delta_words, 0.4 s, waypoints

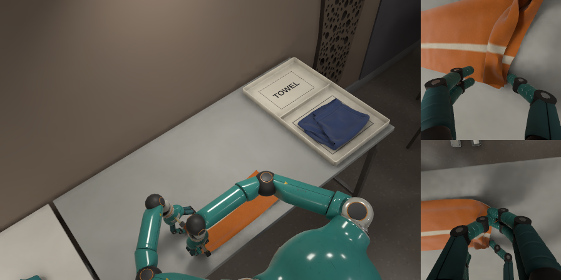R -155 1514 693, -6 100 8, -81 0 -58, 0, tips 0 0 143, 12 2 145, -12 4 147. L -200 1532 814, 44 89 9, -69 40 -60, 58, tips 0 38 145, 12 -37 147, -12 -37 147. Base. Camera 2367, -6 77 63, 100 7 0

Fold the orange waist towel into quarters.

R right 0t500506497i500495498m500492496 L right 4 down 4 tipaway 0 close 16t500492500i500509500m500508500 B500500500
